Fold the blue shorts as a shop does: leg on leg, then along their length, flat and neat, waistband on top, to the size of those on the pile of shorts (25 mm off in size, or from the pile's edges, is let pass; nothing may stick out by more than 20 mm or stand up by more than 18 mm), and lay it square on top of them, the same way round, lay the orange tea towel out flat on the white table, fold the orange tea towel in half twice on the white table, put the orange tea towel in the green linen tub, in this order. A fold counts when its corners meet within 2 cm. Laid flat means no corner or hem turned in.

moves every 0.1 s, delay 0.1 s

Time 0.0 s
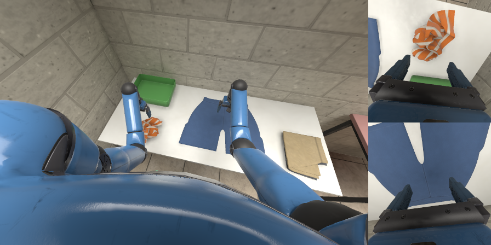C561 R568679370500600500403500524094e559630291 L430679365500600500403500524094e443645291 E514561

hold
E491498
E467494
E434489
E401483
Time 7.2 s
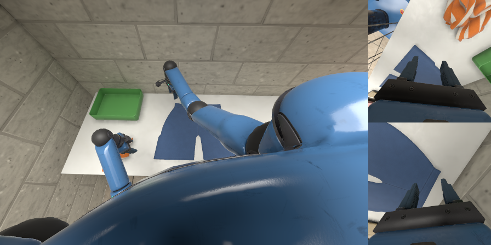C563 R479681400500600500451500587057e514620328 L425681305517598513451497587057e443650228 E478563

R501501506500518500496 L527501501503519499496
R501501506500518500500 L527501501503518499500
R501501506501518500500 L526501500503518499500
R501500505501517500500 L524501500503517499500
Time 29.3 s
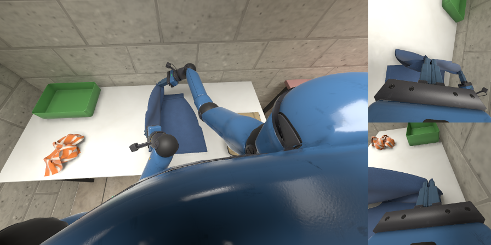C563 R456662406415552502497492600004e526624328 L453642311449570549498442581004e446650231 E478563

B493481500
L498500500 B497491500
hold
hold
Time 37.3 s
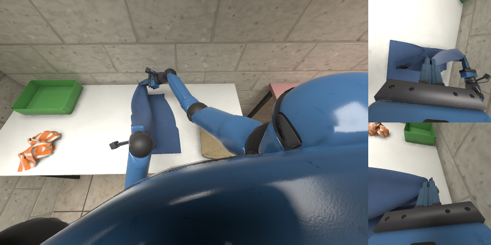C563 R426660407414548519500464593004e513621326 L437644314459574553500442581004e442650223 E478563

R477494499509505491500 L464498502499500501500
R477496500510505492500 L465497501499500500500
R478498500509504494500 L467496500500503496500
R479500499508503496500 L468496500500505492500
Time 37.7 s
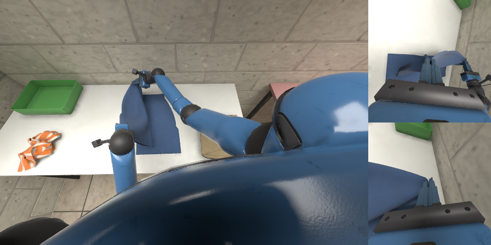C563 R416658407423555531500451587004e506620323 L421643315459575552500443582004e443650222 E478563

R479500500509502497500 L468495499500506491500
R480500500509502497500 L468494498500506491500
R482500500508502497500 L471493497501506492500
R484500500507502497500 L474493497500505493500
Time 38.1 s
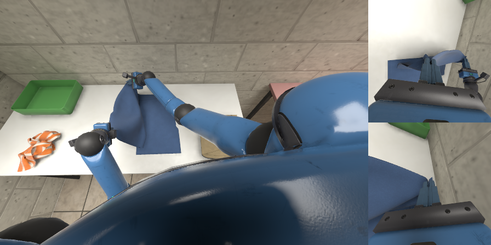C563 R406658407427555541500440580004e499617321 L407641315474579555500443582004e443650228 E478563

R488500499505502498500 L480494497500504494500
R492500499504502499500 L485495498500503496500
R496500500503501499500 L492497499
hold
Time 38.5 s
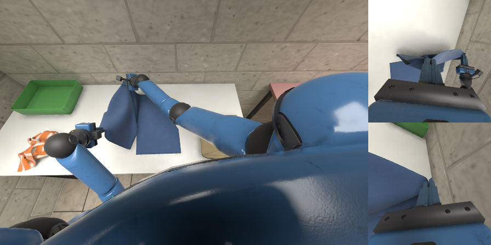C563 R401659407430554548501434575004e495614320 L397639314486581557500442582004e438649235 E478563

R501499500 L501499499500500500500
hold
hold
hold
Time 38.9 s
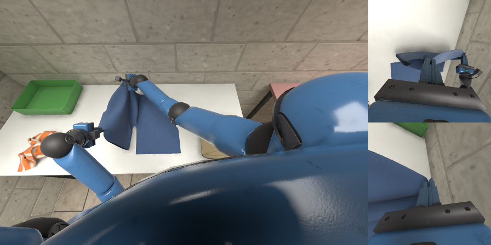C563 R400659407431553548500433574004e494614320 L397639314486581557501443582004e437649235 E478563

hold
hold
hold
hold
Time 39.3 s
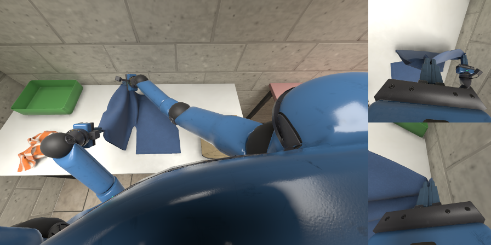C563 R400659407431554548500433574004e494614320 L397639313486581557501443582004e437649235 E478563

hold
hold
hold
hold
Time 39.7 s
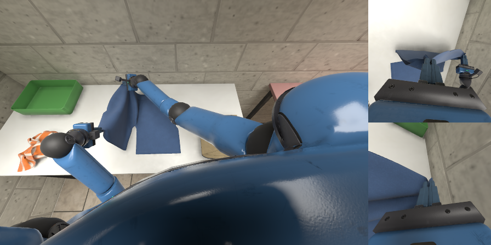C563 R400659407431554548500433574004e494614320 L397639313486581557501443582004e437649235 E478563

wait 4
R501500500500500500500 L501500500
R505500500498499501500 L508500501500498502500
R511500500497498502500 L517500502500496505500
R516500500495497504500 L526501502500495508500
R519500500494497505500 L531502501500493510500
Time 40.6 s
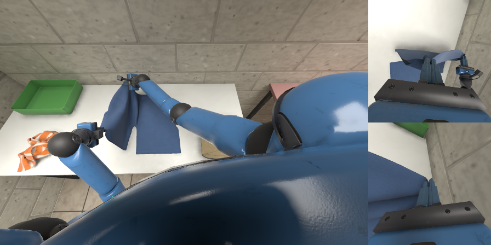C563 R403659407429554546500435576004e497616321 L400639314481581556500443582004e440649233 E478563

R520502500494497504500 L531504501501493510500
R518502500494496504500 L529505501501493510500
R517503499494496504500 L528505500500493509500
R517505499494497504500 L528507499500494508500
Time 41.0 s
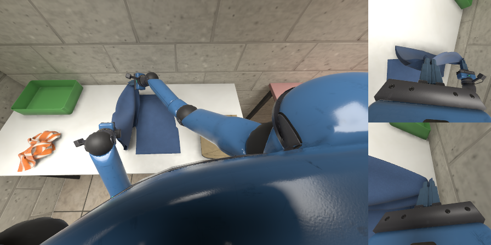C563 R410660407424553537500443582004e502620322 L413641315463576553500443582004e443650225 E478563

R516508500496497504500 L527511499500495507500
R516509500497497504500 L527514498499497505500
R516511500498497504500 L527517497498497504500
R516513500498497504500 L526519496499497504500
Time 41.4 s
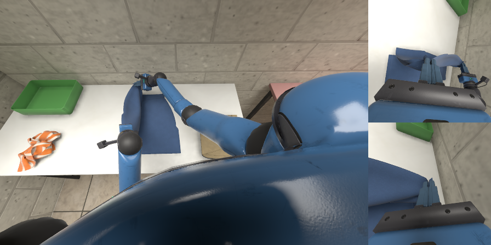C563 R418663407419550530500449586004e508622322 L426645314451572550500443582004e442650221 E478563

R516515499497497504500 L525521497499497504500
R515514499498496504500 L526522497498497504500
R515512499499497504500 L527521498497499502500
R514511499499498503500 L527520499497500499500
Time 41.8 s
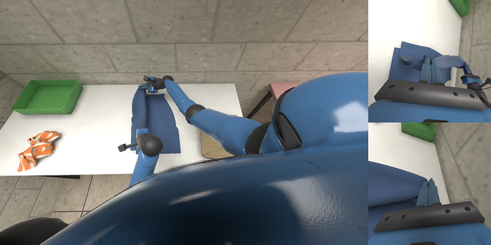C563 R425669407414546524498451587004e512622325 L437655313443569545500445583004e440649221 E478563

R514511499499498502500 L527521499496501497500
R514509500500497502500 L527521499495502496500
R514509500500498502500 L527521499495503496500
R514509499500498502500 L527521500496503496500
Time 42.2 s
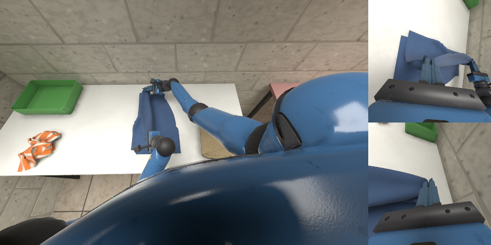C563 R431674406412542521497452588004e515622326 L449664312446573542500450587004e441650224 E478563

R513508499501498502500 L526520499496502495500
R511505500501498502500 L523518499496502496500
R508504499 L518514500497502497500
R506503500500499501500 L513510500497501497500
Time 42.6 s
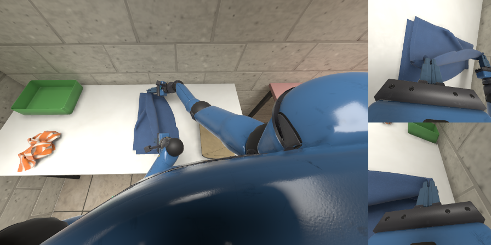C563 R437678406410539518496451587004e518621328 L460673312451578539500455589004e443650227 E478563

R503502499 L507505499
R501500500
hold
hold
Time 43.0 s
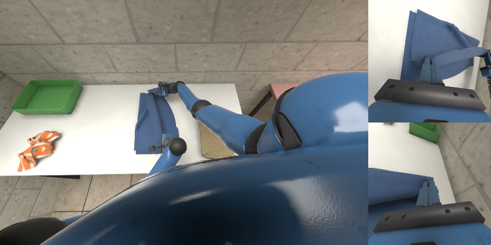C563 R439679406409539518496451587004e518621329 L464676312454580537500458591004e444650229 E478563

hold
R500501499 L500501500
R500507499e500508499 L500507500e500507500
R500515500e500516500 L500515499e500516500
R500519500e500521500 L500519499e500521500
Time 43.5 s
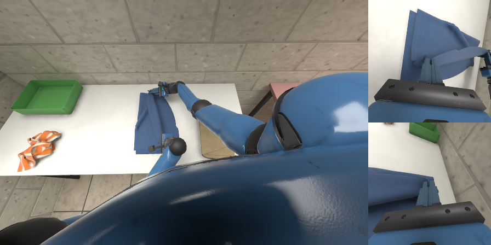C563 R439679406409539518496451587004e518621329 L464676312454580538500458591004e444650229 E478563

R500517501e500519500 L500516500e501519501
R500511500e500513500 L500510500e501512501
hold
hold
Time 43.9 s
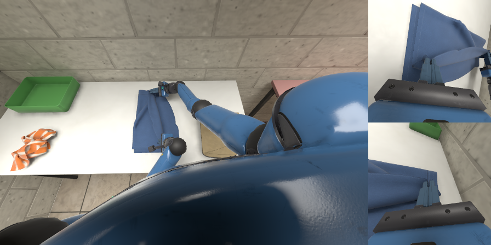C563 R439679406409538518496451587004e519621329 L464676312454580537500458591004e444650228 E478563

hold
hold
hold
R502501500499500500500 L503502499498501498500
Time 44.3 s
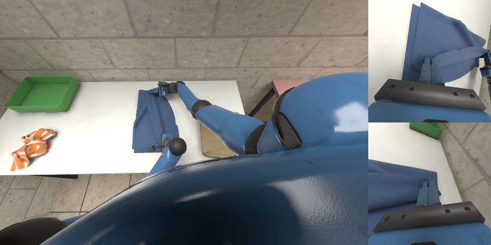C563 R439679406409539518496451587004e518621329 L464676312454580538500458591004e444650229 E478563

R505502499 L507504498496502496500
R508503497499500500500 L511506497494502493500
R510504496 L513507497492503492500
R510504497499499500500 L514507497492503491500
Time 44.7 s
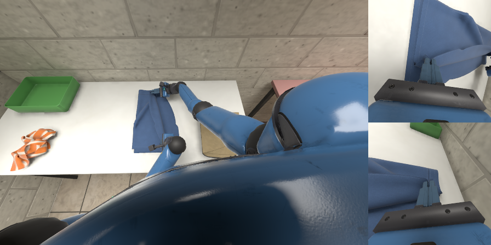C563 R441680405409539517496452588004e520622328 L467678311461586533499464593004e445650229 E478563

R510505498498499500500 L513507496492503491500
R509504498 L512507496493503492500
R508504497499500500500 L511506497494503493500
R507502498499500500500 L509504497495502494500
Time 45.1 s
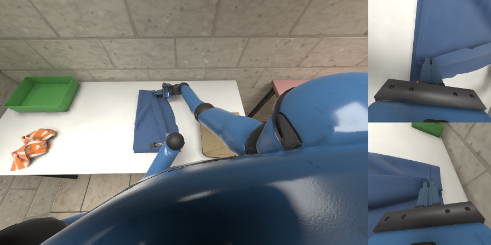C563 R445682404409539516495454588004e522624327 L473681309473593524500475597004e446650231 E478563

R505501499 L507503497496501495500
R503501499
hold
hold
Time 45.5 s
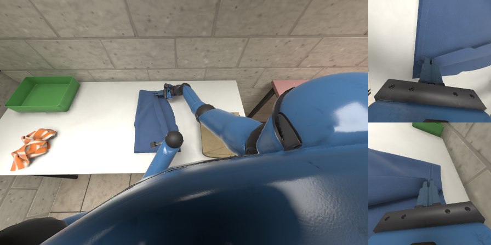C563 R447683403409539515495454589004e523625326 L475682309479596521500479598004e447650232 E478563

hold
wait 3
R502501500498500498500 L504502499498501498500
R505503500497500497500 L507506498497501497500
R508505499497501497500 L509508498496501496500
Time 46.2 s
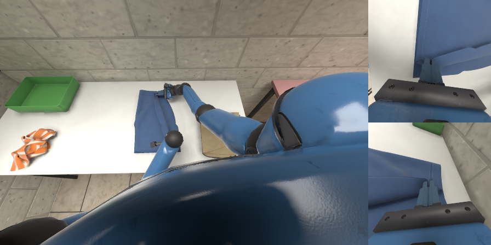C563 R448683404410541514494456590004e524625326 L476683309481596519501481598004e447650233 E478563

R509506499497501497500 L512510498495501495500
R509506499496501496500 L512509498495501496500
R508504499496501496500 L510508498496501496500
R507504499497500497500 L508506498497500496500
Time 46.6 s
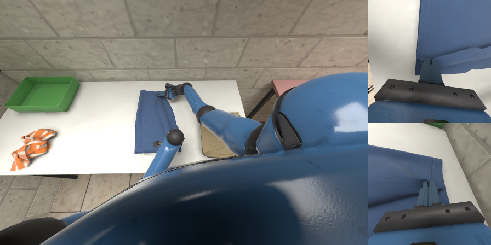C563 R452685403412546513493461592004e525626325 L481687308486598513501487599004e448649234 E478563

R505504499498500498500 L506505498498500497500
L504503499
R501501500
hold
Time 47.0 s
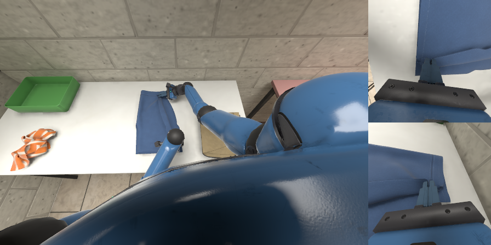C563 R453686403413548512493463593004e526627325 L483689308490599511500489599004e448649235 E478563

L500501499
L500501499499500500500
R500500500500500500510 L500501498499500500510
R500501503500501500508 L501501496499500499509
R501501506500501500528 L501501493498501498529
R501500509 L501501491497501497500
